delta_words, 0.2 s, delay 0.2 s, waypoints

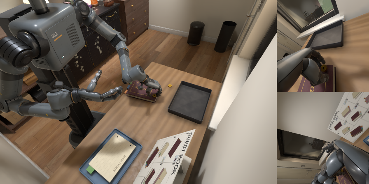R -147 448 484, 65 -21 73, 74 37 -55, 96, tips 17 -13 122, 29 106 123, 6 107 125, -18 107 121. L 61 763 673, -4 100 -2, -98 -4 -19, 34, tips 17 -23 123, 26 -74 124, 6 -72 124, -13 -42 61. Camera 812, -4 73 68, 100 5 0

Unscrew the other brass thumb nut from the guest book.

R down 1 tipaway 0 L left 2 away 2 cw 51 close 1t500501500i500503500m500501501r500501506
